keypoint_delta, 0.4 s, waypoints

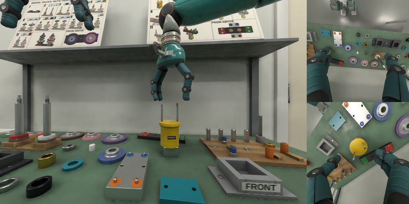R 52 -19 313, 0 100 1, -71 -1 70, 83, tips 0 -51 146, 12 50 147, -12 50 147. L -203 -159 195, 0 100 1, -100 0 3, 126, tips 0 75 145, 12 -74 147, -12 -74 147. Base. Head 2 0. Camera 161, 0 0 100, 100 0 0

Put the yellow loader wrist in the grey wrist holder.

R499577504503499495496499501t500500500i500500500m500500500 L500500500 B500500500
